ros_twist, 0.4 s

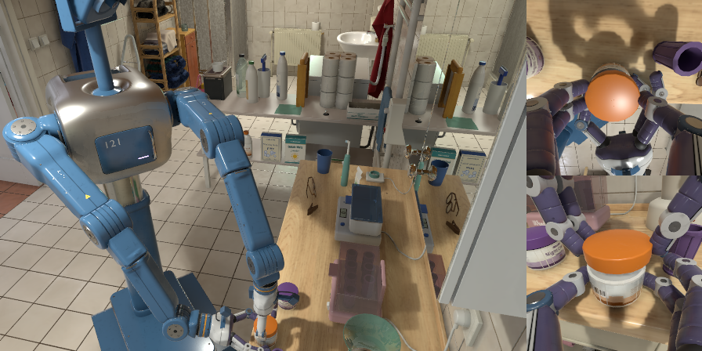R 643 160 824, 52 83 -21, 85 -53 1, 67, tips 0 -33 145, 12 63 147, -12 37 146. L 652 162 866, 1 1 -100, 69 -72 0, 54, tips 0 35 145, 12 -36 146, -12 -38 146. Camera 1185 -177 1733, -72 45 -54, 54 84 -1

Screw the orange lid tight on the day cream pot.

right_twist: {linear: {x: 0.000, y: 0.000, z: 0.000}, angular: {x: 0.00, y: 0.00, z: 0.00}}
right_gripper: {position: 0.052}
right_thumb: {thumb_x: 0.000, thumb_y: 0.000, thumb_z: 0.000}
right_index: {index_x: 0.000, index_y: 0.000, index_z: 0.000}
right_middle: {middle_x: 0.000, middle_y: 0.000, middle_z: 0.000}
left_twist: {linear: {x: 0.003, y: 0.007, z: -0.001}, angular: {x: 0.02, y: 0.00, z: 0.57}}
left_gripper: {position: 0.040}
left_thumb: {thumb_x: 0.000, thumb_y: 0.000, thumb_z: 0.000}
left_index: {index_x: 0.000, index_y: 0.000, index_z: 0.000}
left_middle: {middle_x: 0.000, middle_y: 0.000, middle_z: 0.000}
